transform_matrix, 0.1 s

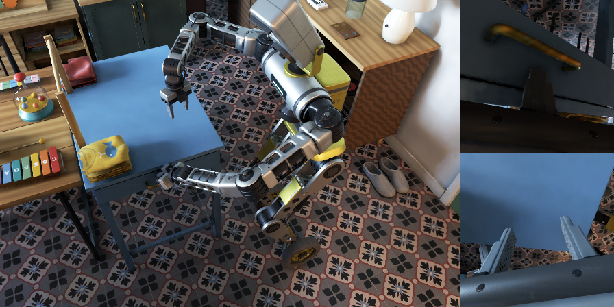R 420 -218 911, -1 0 -100, -93 -37 0, 60. L 556 -65 743, 37 -68 -63, 88 48 0, 0. Base. Camera 643 890 1949, -24 -60 -76, -93 37 0
right matrix: 0.369 -0.929 -0.005 0.420 -0.929 -0.369 0.000 -0.218 -0.001 0.005 -1.000 0.911; gripper: 0.060
left matrix: -0.304 0.876 0.374 0.556 0.555 0.482 -0.678 -0.065 -0.774 0.001 -0.633 0.743; gripper: 0.000
base: 0.000 0.000 0.000

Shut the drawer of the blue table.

right matrix: 0.370 -0.929 -0.005 0.420 -0.929 -0.370 0.000 -0.218 -0.002 0.005 -1.000 0.911
left matrix: -0.304 0.877 0.373 0.557 0.555 0.481 -0.679 -0.069 -0.774 0.000 -0.633 0.742
